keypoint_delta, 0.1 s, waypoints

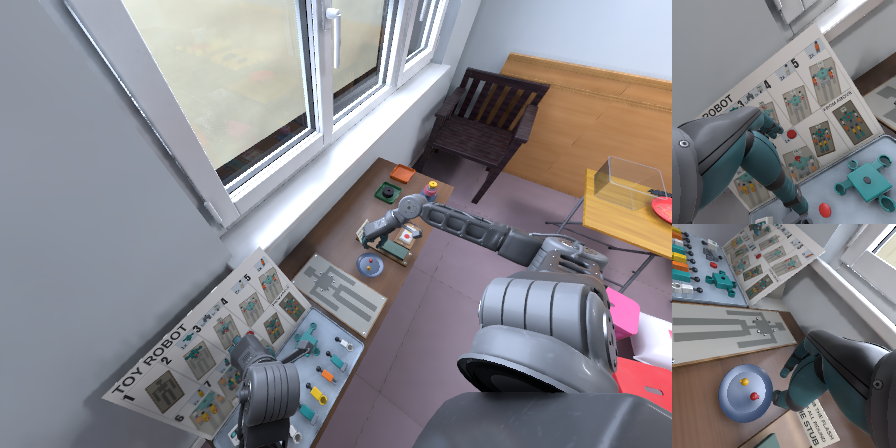R 134 709 426, 0 100 -1, -100 0 -9, 12, tips 15 27 124, 16 65 125, 6 43 74, -10 40 66. L -178 633 70, 0 100 0, 82 0 -57, 96, tips 15 12 123, 21 -106 124, 4 -106 125, -13 -107 122. Base. Camera 812, 0 80 60, 100 0 0

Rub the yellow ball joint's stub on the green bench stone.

R490545480494500505506500495t499500500i499502500m500500501r500500500 L500500499500499500500500500 B500500500
